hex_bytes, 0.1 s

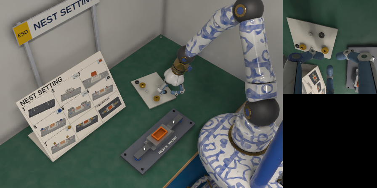R 114 1126 1013, -25 96 8, 14 12 -98, 35, tips 0 -26 133, 22 13 133, -22 13 133. Base. Camera 1214, 0 75 66, 100 0 0

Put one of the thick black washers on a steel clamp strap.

8047708377E48868D1C11800800800800800800800800800800800800
